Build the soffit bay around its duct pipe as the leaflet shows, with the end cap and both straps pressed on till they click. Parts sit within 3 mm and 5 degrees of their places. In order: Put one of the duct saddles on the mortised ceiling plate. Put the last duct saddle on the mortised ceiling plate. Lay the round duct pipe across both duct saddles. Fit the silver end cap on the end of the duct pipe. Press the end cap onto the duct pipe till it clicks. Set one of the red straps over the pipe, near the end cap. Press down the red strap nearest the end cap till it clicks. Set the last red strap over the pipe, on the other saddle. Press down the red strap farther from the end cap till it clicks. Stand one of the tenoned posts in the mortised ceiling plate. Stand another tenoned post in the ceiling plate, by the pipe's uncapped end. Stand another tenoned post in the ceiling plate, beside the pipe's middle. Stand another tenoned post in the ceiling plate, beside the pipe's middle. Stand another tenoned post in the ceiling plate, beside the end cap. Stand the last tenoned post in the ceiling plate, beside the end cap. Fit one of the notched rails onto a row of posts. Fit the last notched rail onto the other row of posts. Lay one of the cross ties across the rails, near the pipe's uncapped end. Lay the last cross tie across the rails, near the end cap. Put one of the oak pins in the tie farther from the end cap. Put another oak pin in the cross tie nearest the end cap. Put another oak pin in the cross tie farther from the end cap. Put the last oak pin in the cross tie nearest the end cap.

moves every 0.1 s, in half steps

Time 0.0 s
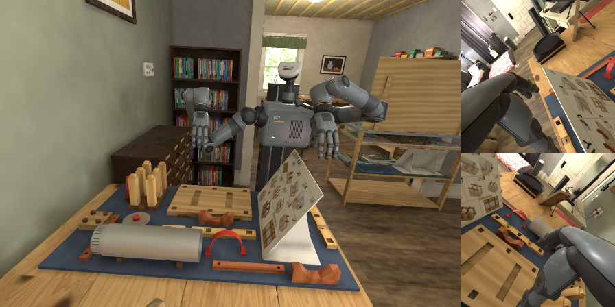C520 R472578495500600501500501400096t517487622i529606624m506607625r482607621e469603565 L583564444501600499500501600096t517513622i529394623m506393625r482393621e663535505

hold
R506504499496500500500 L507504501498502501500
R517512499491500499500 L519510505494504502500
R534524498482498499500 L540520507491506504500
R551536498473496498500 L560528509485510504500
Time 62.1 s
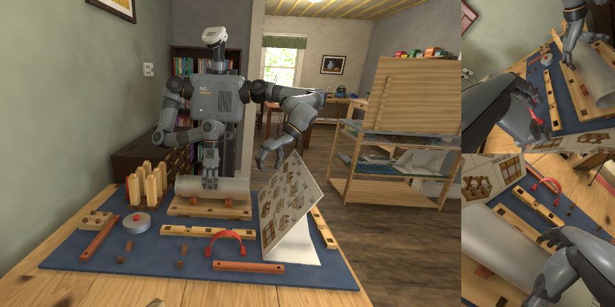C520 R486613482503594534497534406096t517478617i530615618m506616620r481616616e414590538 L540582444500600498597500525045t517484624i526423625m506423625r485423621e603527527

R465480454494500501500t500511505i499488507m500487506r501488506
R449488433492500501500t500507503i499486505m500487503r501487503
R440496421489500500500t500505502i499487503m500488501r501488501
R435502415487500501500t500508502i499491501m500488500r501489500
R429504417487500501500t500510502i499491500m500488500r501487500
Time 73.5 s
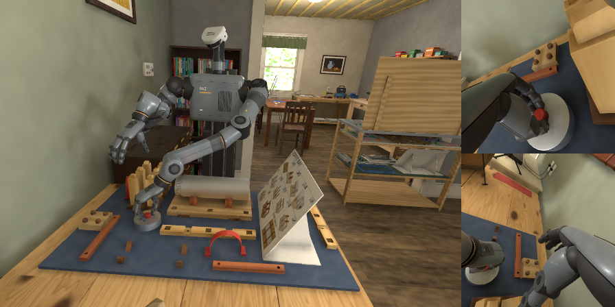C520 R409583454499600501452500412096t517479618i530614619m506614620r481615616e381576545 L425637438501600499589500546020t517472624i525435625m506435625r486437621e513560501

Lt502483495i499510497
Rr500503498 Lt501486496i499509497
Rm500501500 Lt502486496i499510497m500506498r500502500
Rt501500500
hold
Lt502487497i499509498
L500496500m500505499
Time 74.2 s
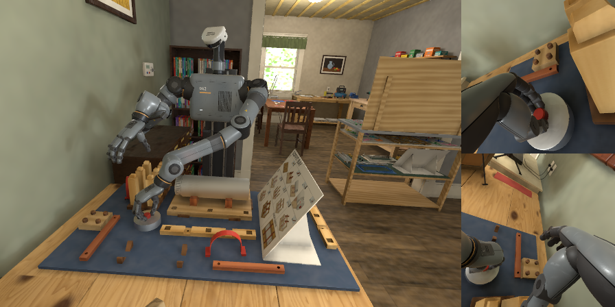C520 R409583454499600501452500412096t517474616i530618615m506619617r481620613e381576545 L425637438501600499589500546018t517471623i525436624m506436624r486441621e513560501

L500482500i499508498
R503496501 L504464498502500499500t502488497
R508486503501498502500 L519442488506496499500t501490497i499507498m500504498
R516476506501494506500 L535426474510490498500t501492498i500506498
R536476513500488515500 L549418462514486496500t501493498i500505498m500503498
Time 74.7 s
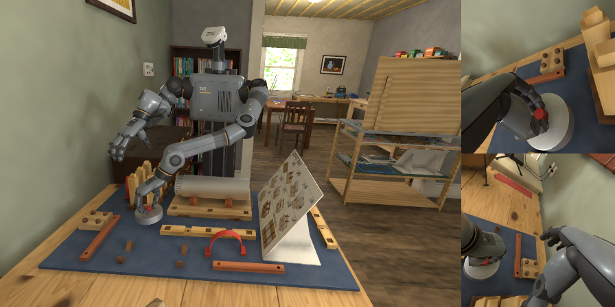C520 R410580455497600501454500411096t517474616i530618615m506619617r481620613e381575544 L428625436502600502587497549019t517471623i525436625m506436625r486441621e520557496

R557482521500478526500 L559416455518482497500i500505499
R575492528502470534500 L565418453520480496500t501492498m500503499
R586498533501466539500e501478462 L566418452520480496500t501489497i499506498
R589500534500464541500e506478454 L566418452520482496500i499507498
R588502532502464540500e517482449 L566420452519482494500e513448479
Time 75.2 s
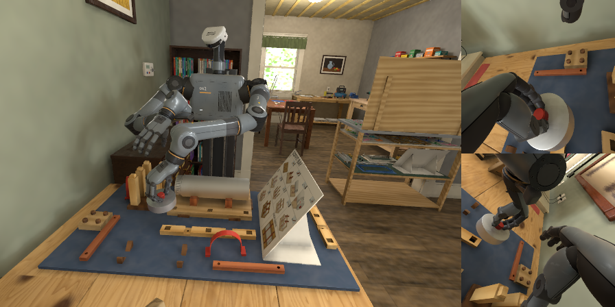C520 R429577462466594496481489402096t517474616i530619615m506619617r481620613e382571535 L445603424503598520577485562019t517471623i525436625m506436625r486441621e528546490

R585504525502464540500 L561426454517482495500m500504499e504448483
R580504513502464540500 L555432457515482496500e497452488
R572504500502464540500 L543452468512488497500
R566504487502464540500 L528466479508492499500
R561504474501464539500 L514484492t502491498
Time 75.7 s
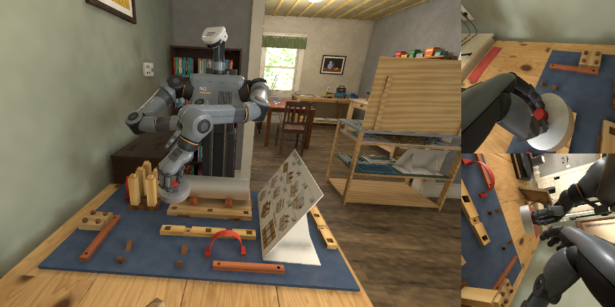C520 R449578464436575480519490402096t517474616i530619615m506619617r481620613e391565519 L458588415502595532568475569019t516471623i525436625m506436625r486441621e528536487

R553504462501464539500
R548504449502464540500 L500500500501500497500
R541504439502464540500
R536506428501464539500 Lt501491498i500506499m500503499
R533506420501462539500e516454467
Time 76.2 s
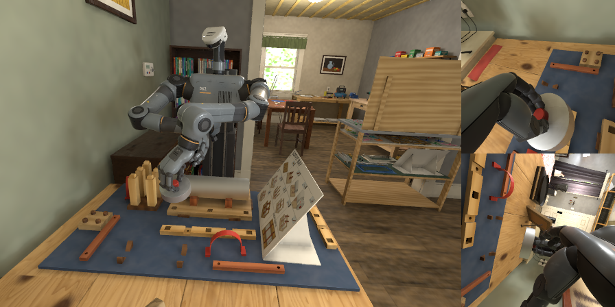C520 R461578448423547458551506414096t517474616i530619615m506619617r481620613e398555508 L459587414503594533567474569019t517471623i525436625m506436625r486441621e527535487

R532510419501462539500e515454470
R528518425502466536500 Lt501492498
R520538441501474528500 Lt501493498i500505498
R514556461501480517500
R505554482501488506500 Lt501493499m500502499
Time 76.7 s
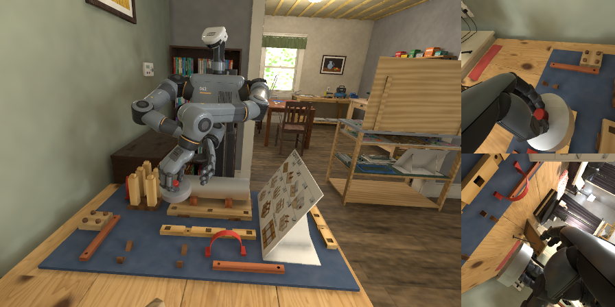C520 R468585430426525437567525430096t517474616i530619615m506619617r481620613e404549503 L459587414503594533567474569019t517472623i525436625m506436625r486441621e527535487

R499542494 Lt501492499m500503499
R500524500 Lt501490498i500506499
hold
R501500502500500500500 Lt501491498
Lt501493498i500505498
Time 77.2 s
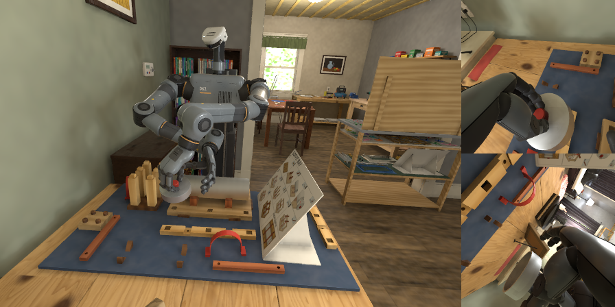C520 R468591429427524436568525431096t517474616i530619615m506619617r481620613e404551503 L459587414503594533567474569019t517471624i525436625m506436625r486441621e527535487

R497500499 Lt500494499i500504499m500502499
R489504490499502498500 Lt500495499
R481508480
R473512472497502499500
R467514469e487492501
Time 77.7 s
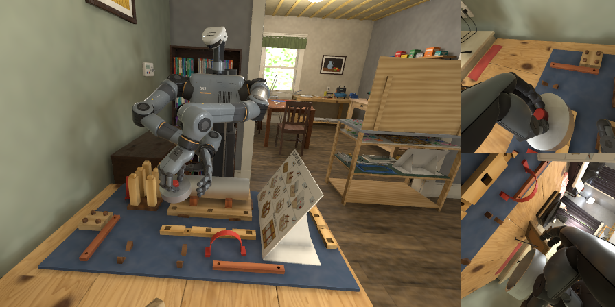C520 R464592426426524437568524430096t517474616i530619615m506619617r481620613e403552504 L459587414503594533567474569020t517472624i525436625m506436625r486441621e527535487

R464512468497500499500
R467510469
R472510475 Lt501495499
R476508480
R484504487 Li500503499
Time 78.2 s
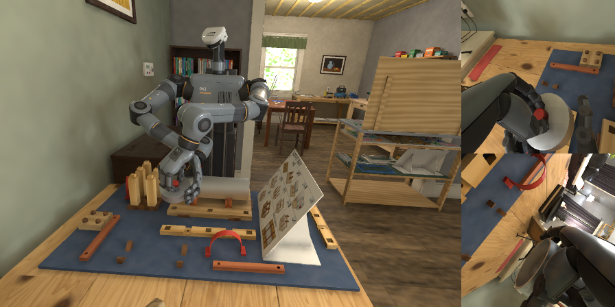C520 R456595418426524437567523430096t517474616i530619615m506619617r481620613e400550505 L459587414503594533567474569020t517472624i525436625m506436625r486441621e527535487

hold
hold
hold
hold
Rt500503501i500498502m500497502r500497502 Lt501494498i500504499
Rt500508503i499493505m500492505r501492505
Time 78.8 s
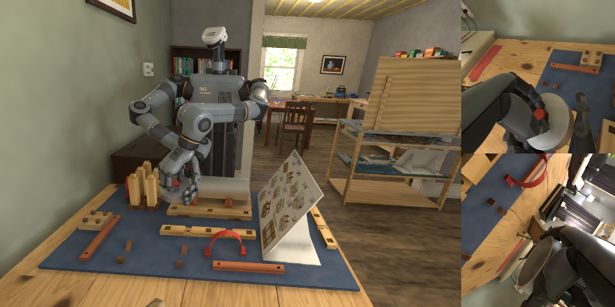C520 R455596417426524437568523430096t517475616i530618616m506619618r481619614e400550505 L459587414503594533567474569020t517472624i525435625m506436625r486441621e527535487

Rt500512505i499488507m500488507r501488507
Rt500511505i499495503m500488505r501489506 Lt501492498i500506498m500503499
Ri500503498m500488503r501489503 Lt501490498i499507498
Rt500494498m500489501r501489501 Lt501489498i499508498m500504499
Rt499493497i499494503m500498501r500497500 Lt501489497
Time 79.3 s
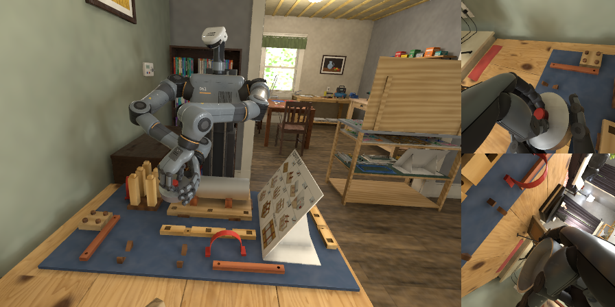C520 R455596417426524437568523430096t518485621i530615618m506605624r483601621e400550505 L458587414503594533567474569019t517471623i525435625m506436625r486441621e527535487

Rt499507501i499487505m500495501
Rt499522505i499481506m500491501 Lt500491497i500507498
Rt500525506i499483505m500490501 Lt500492498i500506498
R498498501t501521503i499484505m500485500
Rt501521502i499481505r500496500
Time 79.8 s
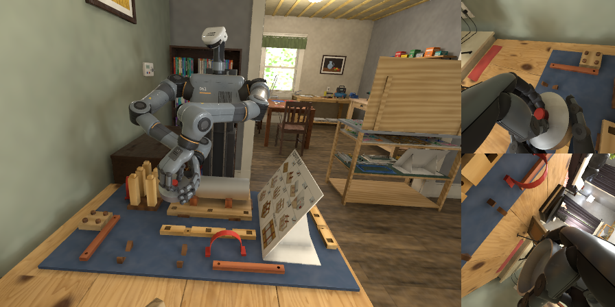C520 R455596417426524437568523430096t516491622i529607622m506603625r482602621e400550505 L458587415503594533567474569019t517471623i525435624m506436625r486441621e527535487

Ri499479506
Ri499479505
Ri498479505
hold
hold
Lt500493498i500505499m500502499
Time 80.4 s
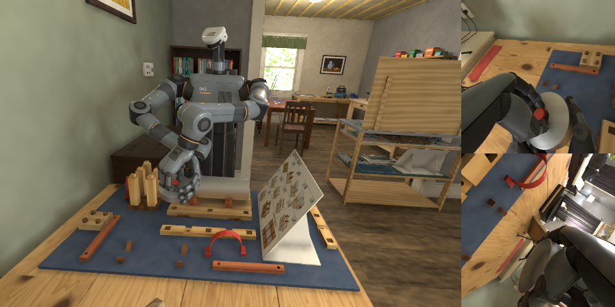C520 R455596417426524437568523430096t517493622i529608622m506603624r483598621e400550505 L458587414503594533567474569019t517471623i525436624m506436625r486441621e527535487

Lt500498500i500502500m500501500
L503502501500500500500t500501500i500499500m500499500r500499500
Lt500501500i500499500m500499500r500498500
Lt500502500i500498500m500498500r500497500
Lt500503500i500497500m500498500r500497500
Lt500506500i501494500m500493500r499493500
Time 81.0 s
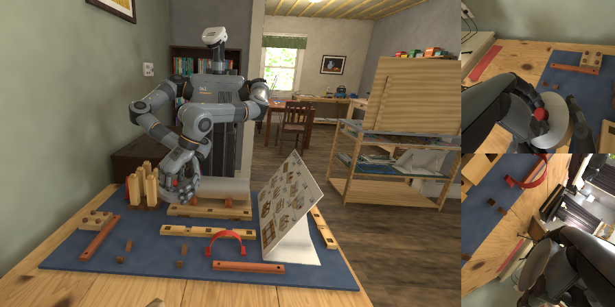C520 R455596417426524437568523430096t517492623i529610622m506604624r483598621e400550505 L459587414502594533567474569024t517474623i525433624m506433625r486438621e527535487

Rt500518502m500483501 Lt500509500i501489500m500490499r499490500
Li501488500r499490500
Li501489500r499491500
Lm500499500
hold
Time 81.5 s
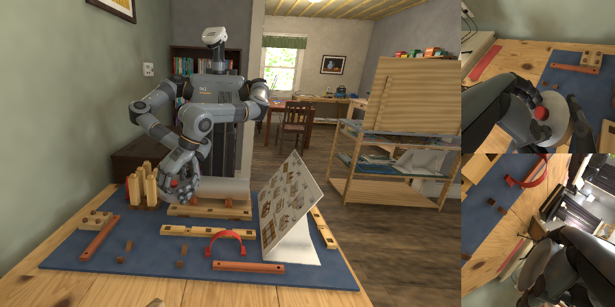C520 R455596417426524437568523430096t518491622i529609622m506604624r483598621e400550505 L459587414503594533567474569044t517482623i527420624m506424624r485425621e527535487

Rt498519501i498478506 L498498501
L498488496i500499500
L499476492i500500501
L499460487i500504500
L499452483i500505500
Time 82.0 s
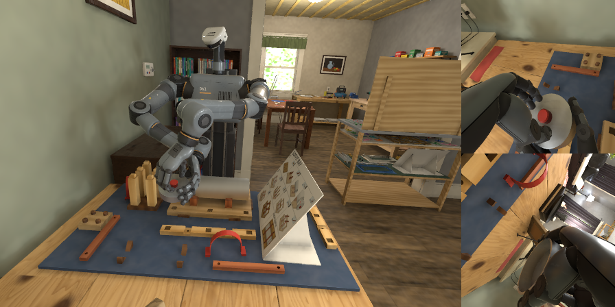C520 R455596417426524437568523430096t517492623i530611621m506604624r483598621e400550505 L459583413503594533567474569045t517483623i527420625m506424624r485424621e525532487

L498456486
L498468490i500502500
L500482496
hold
hold
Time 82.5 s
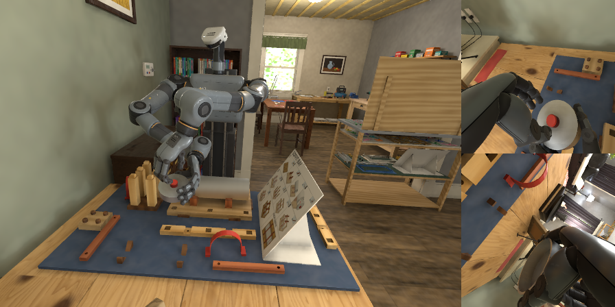C520 R455596417426524437568523430096t517492623i530611621m506604624r483598621e400550505 L458576410503594533567474569043t517483623i526424624m506424624r485424621e520527487

Rt500517502i498476507
L500500500
Lt500506501i501492500m500497500r500499500
Rt500519502i498473507m500485500 Lt499523500i502476497m500483499r499490500
Lt500541493i504458489m500464494r498475498
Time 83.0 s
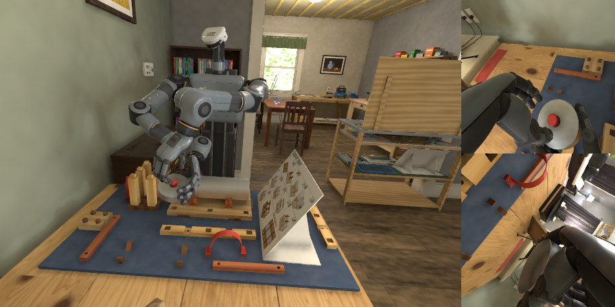C520 R455596417426524437568523430096t516489622i530611621m506603625r483598621e400550505 L458576410503594533567474569058t516491625i527414624m506418624r485421621e520527487

Lt501542486i504459484m500456487r496456489
Lt501531483i503474487m500464484r496459485
Lt500516488i502487491r497474487
Lm500491494r499488491
Lt500503497
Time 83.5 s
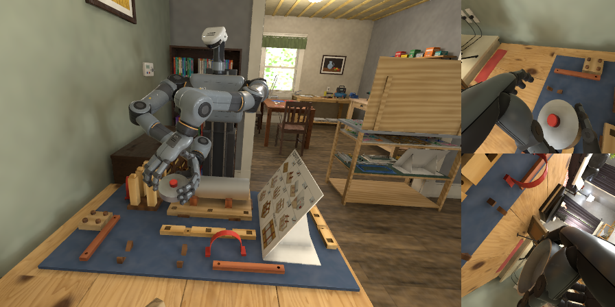C520 R455596417426524437568523430096t516490622i529609622m506603625r483598621e400550505 L458576410503594533567474569096t517536607i532371607m506370608r480372606e520527487

Li500499499
R499496503501502497500 L500494500t500497502i500503503m500504503r500503504
R494486507502504495500 L501480502t500493507i499509508m500510508r501509509
R489478516505510491500 L503458503t500491509i499506506m500506506r501506505
R479476531511518484500 L508432503497498499500t500492505i500505503m500504502r501505504
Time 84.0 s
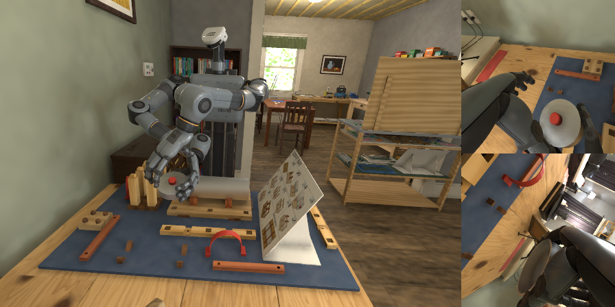C520 R454593419425528440566522428096t516490622i529609622m506603625r483598621e398550505 L459571410503594533567474569096t517530614i531377613m506376614r480376611e521526487

R467480545516526476500 L518414507497496499500t499500500i500503502m500502502r500504503
R458484555517534469500e467500519 L541412515497492499500t500499501i500502501m500501500e578476488
R454490559520538465500 L566432522495488498500t500492504i500506503m500503501
R454494561522540465500 L589474529493484499500t501500500i500502502m500503502
R459496561523540466500 L597514534493482499500t500495502i500504503m500504503
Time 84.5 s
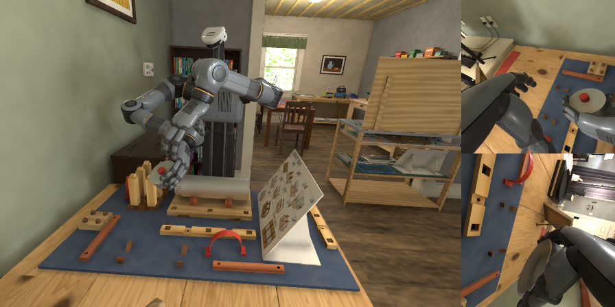C520 R443591434424558470548519414096t516490622i529609622m506603625r483598621e389551511 L472554415501596528560477576096t517524617i530382616m506379615r481380613e544523485

R463496562523540466500 L596544535493482499500t500503498i500498499m500499500
R467498564522540465500 L587558534492482497500t499496502i500503501m500501500
R473498568522540465500 L577566543494482496500t500504498i500498499m500499500
R480498570522540465500 L566570552495482498500t500502499i500499500m500500501
R487500571523540466500t501518502e481520532 L558572560493482499500t500503498m500500501e582526554
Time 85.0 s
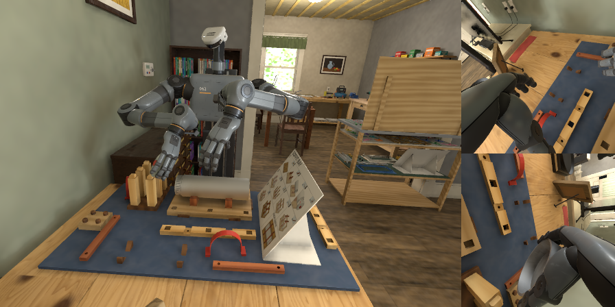C520 R436591453444582509522525406096t516490622i529609622m506603625r483598621e382556520 L494569426499598520546483587096t517525616i530382616m506380616r481380613e573534496

R494502572523540466500e483522536 L551572567492482497500
R501502574522540465500e476508534 L541570574492482497500
R504512575522540465500e462486534 L530570579492482497500
R506530574521538467500e464492542 L525570583492482497500
R507550567520534470500e474516555 L519570585492482497500
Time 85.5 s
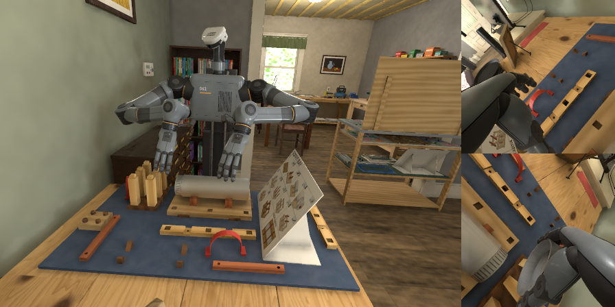C520 R437595474480590539499540408096t517490622i529608622m506603625r483598621e374557530 L504588445499599511530490595096t517525616i530382616m506380617r481380613e590541511

R505566552516528476500 L515570585492482497500
R503574538512520482500 L511570587492482497500
R502578525508512488500 L508568588492482497500
R501578517504508494500 L505564587492484497500
R502576510503506497500 L501558582494484496500
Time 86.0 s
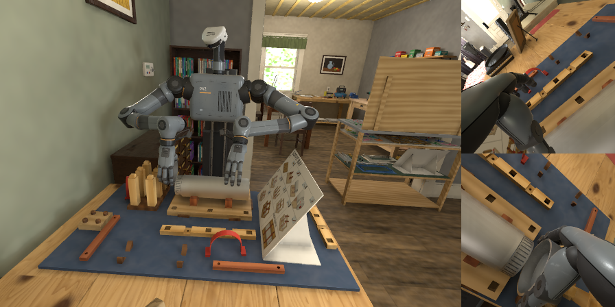C520 R439614484502587550491550414096t517490622i529608622m506603625r483598621e372564542 L507606469500600502513498599096t517525616i530382616m506380617r481380613e595551525

R501570506501504497500 L499552572495486498500
R499556503e510524518 L497540554496490500500
R500538500499500498500e510520513 L499524533497494499500
R500518500 L498512516
R500506500
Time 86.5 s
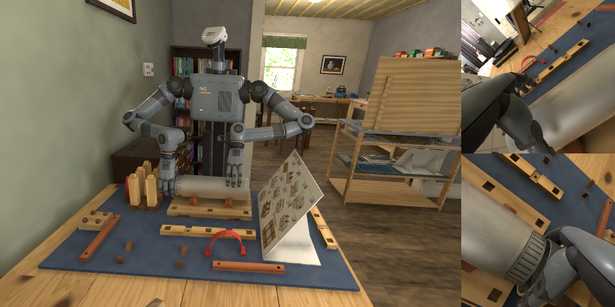C520 R439627485504586550491551414096t517490622i529608622m506603625r483598621e374569546 L506615481501600499505501600096t517525616i530382616m506380617r481380613e595559531

R500500500
hold
L500502500
R502498499 L500514500
R504500498499500498500 L499528503
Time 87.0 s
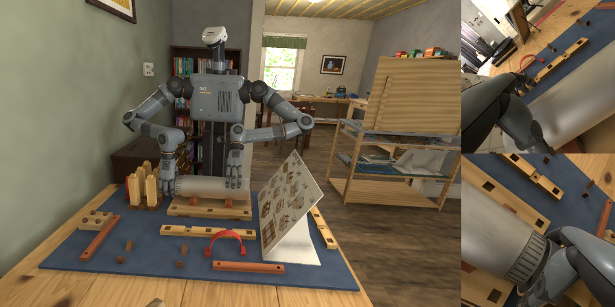C520 R439627484504586550491550414096t517490622i529608622m506603625r483598621e374569546 L506617481501600499505501600096t517525616i530382616m506380617r481380613e594560531

R504500498 L495540504501500497500e491516499
R504500498501498497500 L495546504e488516498
R504500498501498497500 L496544502
R504500498 L499538503
R504498500499500498500 L501530502
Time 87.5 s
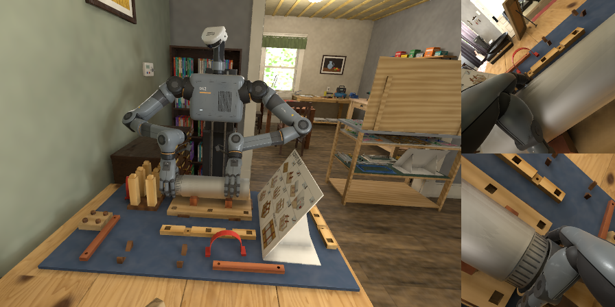C520 R440627484505586550492551414096t517490622i529608622m506603625r483598621e374569546 L506628482502600500505500600096t517524616i530382616m506380617r481380613e592564532

R502498499 L500522500
Rt500517502i498476506m500485501
hold
L501502502
hold
Lt500496501m500504503r500505503
Lt500491504m500510506r501510506
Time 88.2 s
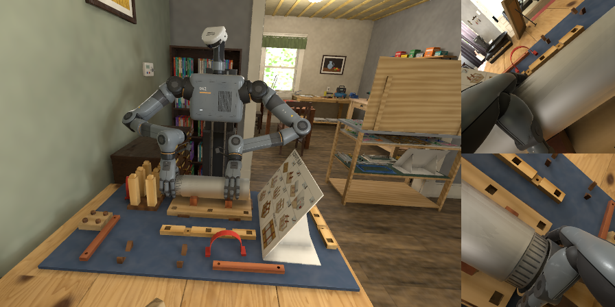C520 R440627484506586550492550414096t517490622i529610622m506603625r483598621e374569546 L505630482502600499505501600096t517522617i531381616m506382619r481383615e591565532

Lt500489506m500512507r501512507
Lt500491505m500512505r501512505
Lt500501500m500512502r500499500
Lt500512494m500512501r500498499
Lm500505501
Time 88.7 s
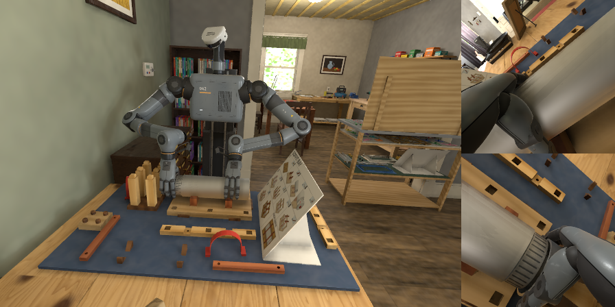C520 R440627484506586550492550414096t517490622i529610622m506603625r483598621e374569546 L505630482502600499505501600096t517522618i530382616m506395624r482389619e591565532

Lt500486504i500505502m500503501r500502501
Lt500469509i499511504m500506501r500503501
Lt500459509i499516506m500511502r500505501
Li499514505m500514502r500507502
Li500512504m500515501r500506502
L502504499i500512504m500516501
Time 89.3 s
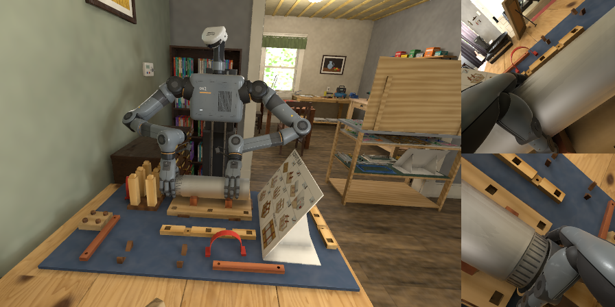C520 R440627484506586550492550414096t517490622i529610622m506603625r483598621e374569546 L505630482502600499505501600096t516507624i530388618m506394624r482391619e591565532

Li500512504
hold
R503500501
R509500501499498498500
R517498499t499516501i498474506 Lt501475503i500511504r500506502
R525498498
R532498499501498497500
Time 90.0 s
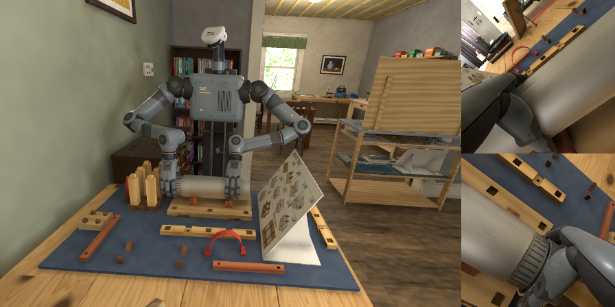C520 R441627484506586550492550414096t516491622i529608622m506602625r483598621e375570545 L506630482502600499504501600096t516507623i530389619m506395624r482392620e592565532

R535498500
R537498499t502522502i499479506m500487500 Lt503475503i500510503r500506502
R535498500 L487504501t503470503m500511501r500503501
R530500500
R519498498t502520502i499482505m500484500r500499500 L487504501
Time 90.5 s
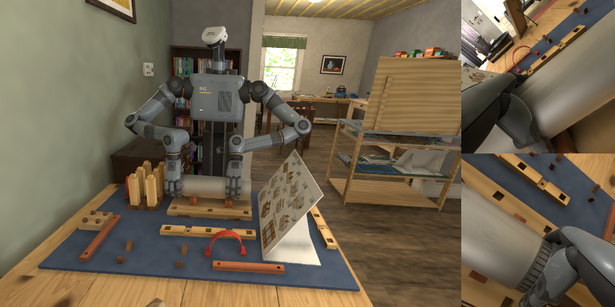C520 R446628483506586550491551414095t514493623i529607623m506604625r483599621e378572543 L507630482502600499504501600096t513506623i530390619m506395624r482391619e592564533

R520496500 L483502501
R520496500 L481502502
R520496500 L481502502
R520496500 L479502502
R518496501i499481505m500486500r500499500 L479502502
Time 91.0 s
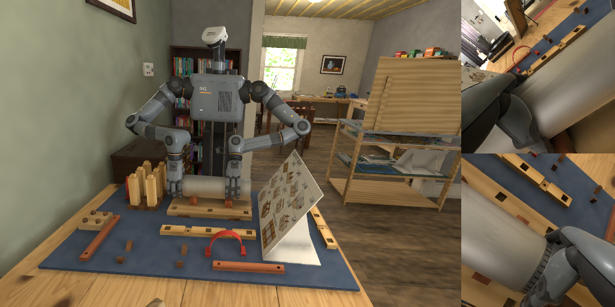C520 R448628484506586551492551414096t513493622i529607623m506604625r483599621e379573542 L506630482502600498503501600096t511506623i530390619m506394624r482390619e591565533

hold
hold
R512496502 L487502501
R507496501 L492502501
R503496501 L494502501
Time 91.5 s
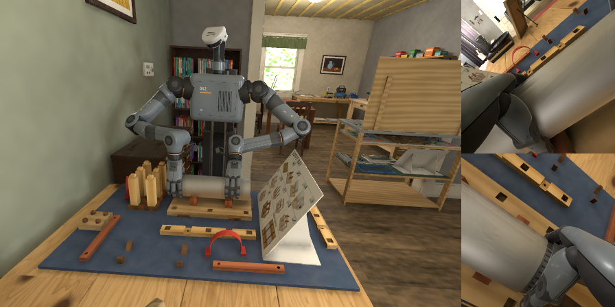C520 R448628484507586551492551414096t514493623i529607623m506604625r483599621e379572542 L506630482501600499504501600096t512506623i530390619m506394624r482390619e591565533

R501496502 L498504501
R498496501 L501504502
R497496499 L503504501
R497498499t500521502i499481505 Lt502472503i500510504r500504501
L502504499
hold
Rt498521502i499481505
